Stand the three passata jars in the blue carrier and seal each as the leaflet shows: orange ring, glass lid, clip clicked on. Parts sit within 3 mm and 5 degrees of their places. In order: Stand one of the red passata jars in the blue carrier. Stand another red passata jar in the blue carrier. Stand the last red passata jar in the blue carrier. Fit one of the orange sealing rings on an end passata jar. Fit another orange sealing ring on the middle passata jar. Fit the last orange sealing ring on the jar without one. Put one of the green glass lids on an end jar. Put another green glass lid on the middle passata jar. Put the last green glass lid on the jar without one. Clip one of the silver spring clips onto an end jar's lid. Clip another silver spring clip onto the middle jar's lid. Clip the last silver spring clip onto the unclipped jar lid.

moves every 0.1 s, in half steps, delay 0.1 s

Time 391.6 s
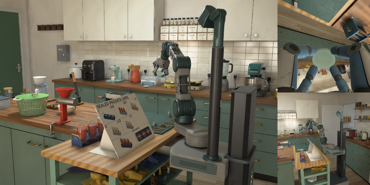C509 R537548791482574564433443548051t500465657i535500657m500535657r466500657e563525683

Ri493498498m499493498r509498498
Ri493498498m499493498r509498498
Ri493498498m499493498r509498497
Ri493498498m499493498r509498497
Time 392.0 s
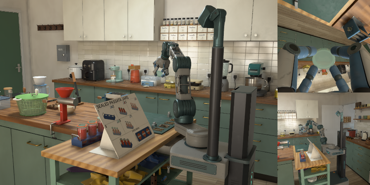C509 R538548791482574564433443548051t500465657i535500657m500535657r466500658e563525683

Ri493498498m499493498r509498497
Ri493498498m499493498r508498497
Ri493498498m499493498r508498497 B500500500
R496498491i493498498m499493498r508498497
R489496477500496500500i493498498m499493498r509498497
R471490455500492500500i493498498m499493498r509498497
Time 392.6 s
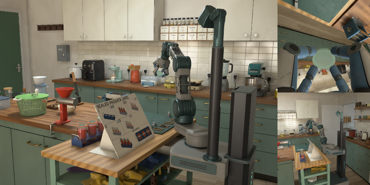C509 R537548790482574564433443548051t500465657i535500657m500535657r466500657e563524682

R452486437500488500500i493498498m499493498r509498497
R433484422498486498500i493498498m499493498r509498497
R423486412498484498500i493498498m499493498r509498497
R417490409498480498500i493498498m499493498r509498497
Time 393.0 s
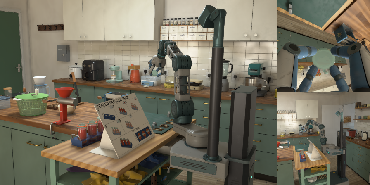C509 R526545776477575562429443541051t500465657i535500657m500535657r466500657e561523672

R417494409498480498500t500505498i493498498m499493498r509498497
R414502412498478498500i493498498m499493498r508498497
R412510414498478498500i493498498m499493498r508498497
R414516414498478498500i493498498m499493498r508498498
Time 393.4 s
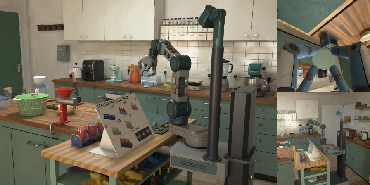C509 R507545757469575558422444530051t500465657i535500657m500535657r466500657e558522660

R414522416498478498500i493498498m499493498r509498498
R413526418498476498500i493498498m499493498r509498498
R415532418498476498500t500505499i493498498m499493498r509498497
R417536419497478495500i493498498m499493498r509498497
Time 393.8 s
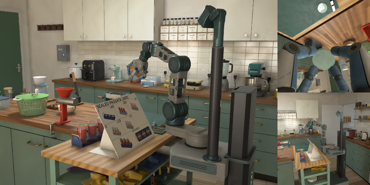C509 R488550739461576552417446517051t500465657i535500657m500535657r466500658e555522651

R418538417497478493500i493498498m499493498r509498497
R419542417496478491500i493498498m499493498r508498497
R421544418494478489500i493498498m499493498r508498497
R423546418491480486500i493498498m499493498r508498497
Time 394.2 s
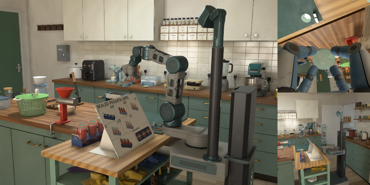C509 R470559721457580543413451504051t500465657i535500657m500535657r466500658e551522645

R426548417490482481500i493498498m499493498r509498497
R430546417488482479500i493498498m499493498r509498498
R434546416486482479500i493498498m499493498r509498498
R438548417485484476500i493498498m499493498r509498498
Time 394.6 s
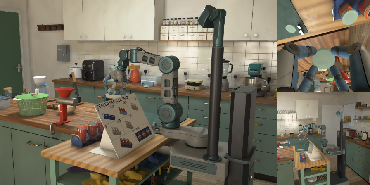C509 R454569703464588530407464495051t500465657i535500657m500535657r466500658e540522645

R440548418485486474500i493498498m499493498r509498497
R440552416483486474500i493498498m499493498r509498497
R444554418481486473500i493498498m499493498r509498497
R449558424481488473500i493498498m499493498r508498497
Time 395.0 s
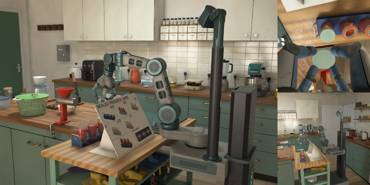C509 R442581684479597516403481488051t500465657i535500657m500535658r466500658e523525645

R450562426483488474500i493498498m499493498r508498497
R457562435484490478500i493498498m499493498r508498497
R464558447489494485500i493498498m499493498r509498497
R476546468492498490500i493498498m499493498r509498497
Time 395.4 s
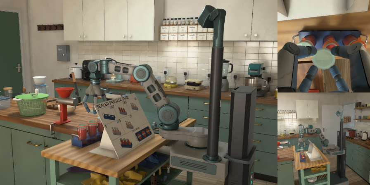C509 R432594669497600503402497482051t500465657i535500657m500535658r466500658e504534645

R482534478i493498498m499493498r509498497
R491524492498498500500i493498498m499493498r509498497
Ri493498498m499493498r509498497
R500500502i493498498m499493498r509498497
